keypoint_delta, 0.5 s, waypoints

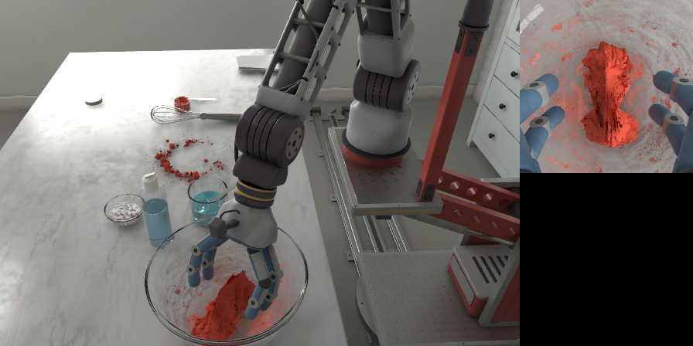R -47 570 448, -25 89 -37, -84 0 54, 89, tips 18 -53 147, 18 53 147, -18 52 147, -18 -53 146. Base. Camera 645, 0 61 80, 100 0 0

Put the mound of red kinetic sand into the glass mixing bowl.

R520399531496501503504501499t500500500i500500500m500500500r500501500 B500500500
